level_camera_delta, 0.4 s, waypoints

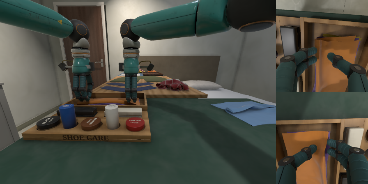R -24 127 398, 0 100 0, 0 0 -100, 22, tips 0 -20 145, 12 19 146, -12 19 147. L -208 126 405, 0 100 0, -1 0 100, 22, tips 0 21 145, 12 -19 147, -12 -19 147. Base. Head 0 15. Camera 986, 0 26 97, 100 0 0

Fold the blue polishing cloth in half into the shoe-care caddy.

R500500498496500500500t500500500i500500501m500500500 L500502497496500500499t500500500i500500500m500500500 B500500500
